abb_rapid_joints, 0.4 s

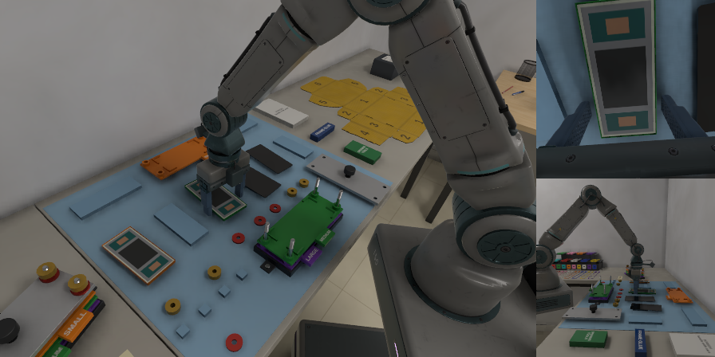R joints 17 35 -6 110 6 35 14, 510 -176 23, 0 0 -100, -64 -77 0, 83. Torso joints 471. Base. Camera 412 360 543, 0 -77 -63, -99 -7 9
MoveAbsJ [16.8,35.1,-5.9,109.5,5.9,35.5,13.6], vmax, fine, tool0;
g_MoveTo 83.2;
Set_torso [470.7];
Set_base [0.0,0.0,0.0];

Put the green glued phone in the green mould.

MoveAbsJ [16.3,33.2,-6.4,110.1,5.9,36.7,14.5], vmax, fine, tool0;
g_MoveTo 66.2;
